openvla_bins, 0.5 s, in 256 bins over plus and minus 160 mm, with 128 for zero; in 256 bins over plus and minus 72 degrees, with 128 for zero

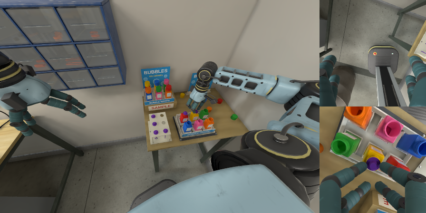R 193 7 600, -1 67 74, -78 46 -42, 19, tips 19 -16 131, 19 18 131, -19 11 131, -19 -11 130. L -306 34 316, 0 66 76, 89 -34 30, 112, tips 19 66 131, 19 -66 131, -19 -66 131, -19 66 131. Base. Camera 577, 0 -65 -76

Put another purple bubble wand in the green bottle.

125 120 115 128 128 128 55 128 127 128 128 128 128 128 132 128 128 124 128 128 128 128 128 128 128 255 128 128 128 128 128 128 128 128 128 128 128 128 128 128 128
